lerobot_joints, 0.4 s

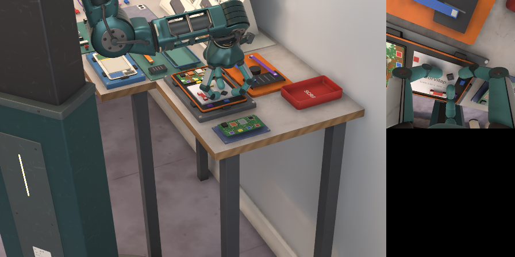R joints 49 3 92 40 -93 94, 341 -193 22, 0 0 -100, -77 -64 0, 35, tips 0 -26 137, 22 13 137, -22 13 136. Torso joints 770. Base. Camera -898 -745 836, 74 38 -56, 44 -90 -4
{"j1.pos": 48.9, "j2.pos": 2.7, "j3.pos": 92.2, "j4.pos": 39.9, "j5.pos": -92.9, "j6.pos": 94.1, "grip.pos": 23, "thumb_x.pos": 0.0, "thumb_y.pos": -26.0, "thumb_z.pos": 136.5, "index_x.pos": 22.0, "index_y.pos": 12.7, "index_z.pos": 136.5, "middle_x.pos": -22.0, "middle_y.pos": 12.7, "middle_z.pos": 136.4, "t1.pos": 770.2, "forward.pos": 0.0, "left.pos": 0.0, "turn_left.pos": 0.0}

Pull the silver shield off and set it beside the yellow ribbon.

{"j1.pos": 44.3, "j2.pos": 3.9, "j3.pos": 93.9, "j4.pos": 40.3, "j5.pos": -97.6, "j6.pos": 93.2, "grip.pos": 18, "thumb_x.pos": 0.0, "thumb_y.pos": -20.5, "thumb_z.pos": 134.7, "index_x.pos": 18.2, "index_y.pos": 10.2, "index_z.pos": 134.7, "middle_x.pos": -18.0, "middle_y.pos": 10.0, "middle_z.pos": 134.6, "t1.pos": 770.2, "forward.pos": -0.1, "left.pos": 0.0, "turn_left.pos": 0.0}
